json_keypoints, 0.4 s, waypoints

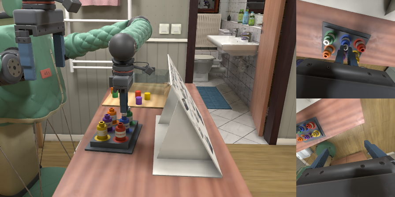R 557 -684 318, 0 0 -100, 0 -100 0, 110. L 643 -384 114, 0 1 -100, 9 -100 -1, 12. Camera 882 -1206 453, -18 93 -34, 98 19 1
{"right": {"points": [557.2, -684.5, 438.2, 556.9, -619.3, 318.3, 557.0, -749.3, 318.1]}, "left": {"points": [643.0, -384.9, 233.8, 644.3, -400.2, 113.7, 641.4, -367.9, 113.9]}}

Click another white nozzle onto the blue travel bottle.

{"right": {"points": [557.0, -684.4, 438.0, 556.8, -619.2, 318.1, 556.9, -749.2, 317.9]}, "left": {"points": [643.4, -384.7, 225.1, 644.8, -400.0, 105.0, 641.9, -367.7, 105.2]}}
